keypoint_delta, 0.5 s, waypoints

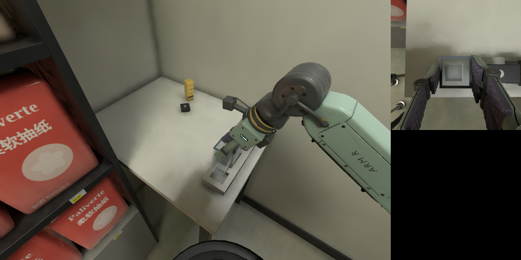R 81 372 311, -35 90 26, 59 0 81, 43. Base. Head 18 45. Camera 531, 0 70 71, 100 0 0

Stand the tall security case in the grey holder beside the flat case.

R501511496503501503497501496 B500500500 E500500
